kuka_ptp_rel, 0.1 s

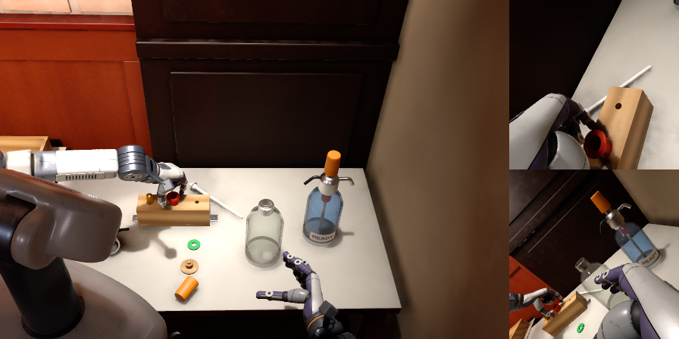R joints 46 79 -84 122 -113 -19 -101, 450 -168 950, 9 98 -17, 100 -9 0, 96, tips 15 -12 123, 21 106 124, 4 106 125, -13 107 122, -28 104 102. L joints 71 49 -87 96 50 -52 46, 623 215 848, 0 0 -100, -98 21 0, 32, tips 15 -14 124, 15 -80 125, 6 -44 74, -10 -40 66, -21 -39 60. Torso joints 676. Base. Camera -170 -382 1884, 66 30 -69, 44 -90 4

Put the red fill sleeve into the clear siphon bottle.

L: GRIP(25.1)
